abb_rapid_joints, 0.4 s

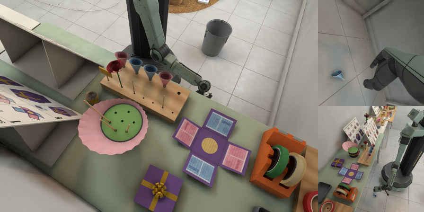R joints -60 13 74 -45 -84 49, 448 323 275, 5 -46 -89, 100 9 1, 30, tips 19 23 149, 19 90 150, 8 53 90, -13 48 79. Torso joints 218. Camera 944 165 1369, -46 -2 -89, -11 99 4
MoveAbsJ [-59.5,12.7,73.8,-45.4,-84.3,48.8], vmax, fine, tool0;
g_MoveTo 29.7;
Set_thumb [19.3,22.5,148.8];
Set_index [19.3,89.8,150.4];
Set_middle [8.1,52.9,89.6];
Set_ring [-13.3,48.3,79.4];
Set_torso [218.2];

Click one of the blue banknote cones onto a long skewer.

MoveAbsJ [-59.5,12.6,74.8,-45.3,-85.0,48.1], vmax, fine, tool0;
g_MoveTo 29.5;
Set_thumb [19.2,23.1,148.8];
Set_index [19.1,89.2,150.4];
Set_middle [8.0,52.9,89.7];
Set_ring [-13.3,48.3,79.5];
Set_torso [173.4];
